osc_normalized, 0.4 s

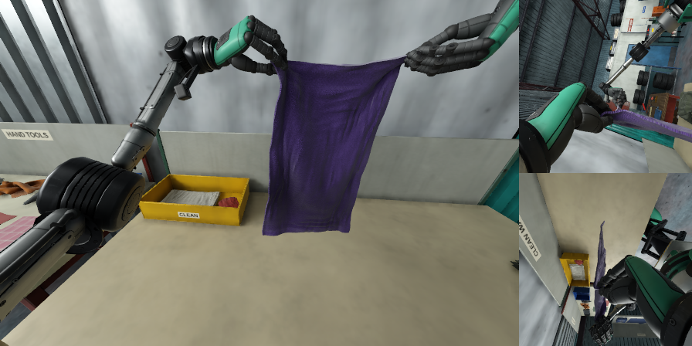R 548 -251 1435, 50 83 -24, -29 -10 -95, 0, tips 14 41 124, 23 50 126, 3 50 126, -13 47 122, -28 49 110. L 542 8 1426, 25 -89 -38, 65 44 -62, 0, tips 14 -36 125, 19 -53 126, 4 -50 126, -13 -47 122, -28 -49 110. Base. Head 6 24. Camera 120 9 1396, 88 9 -46, 10 -100 -1

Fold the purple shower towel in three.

[0.006, 0.002, 0.006, 0.000, 0.000, 0.000, 1.00, 0.000, 0.000, 0.000, 0.000, 0.000, 0.000, 0.000, 0.000, 0.000, 0.000, 0.000, 0.000, 0.000, 0.000, 0.000, 0.009, 0.001, -0.007, 0.047, 0.042, -0.050, 1.00, 0.000, 0.000, 0.000, 0.000, 0.000, 0.000, 0.000, 0.000, 0.000, 0.000, 0.000, 0.000, 0.000, 0.000, 0.000, 0.000, 0.000, 0.000, 0.000, 0.000]
